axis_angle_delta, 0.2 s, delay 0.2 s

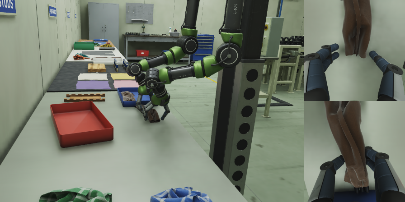R 352 -119 842, 3 26 -97, 100 6 5, 12, tips 0 -14 147, 12 14 148, -12 15 148. L 333 12 850, 16 -33 -93, -99 -8 -14, 74, tips 0 46 146, 12 -45 147, -12 -45 147. Base. Camera 637 1257 1316, -22 -93 -29, -98 21 4

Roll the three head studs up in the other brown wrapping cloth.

right position: 0.2 -0.8 0.0; rotation: -0.78 -0.50 -0.38 0.1; gripper: 3.8; thumb: 0.0 -1.5 -0.1; index: 0.0 1.4 -0.1; middle: 0.0 1.2 -0.1
left position: 0.0 0.0 0.0; gripper: 7.5; thumb: 0.0 0.0 0.0; index: 0.0 0.0 0.0; middle: 0.0 0.0 0.0
base: 0.0 0.0 0.0
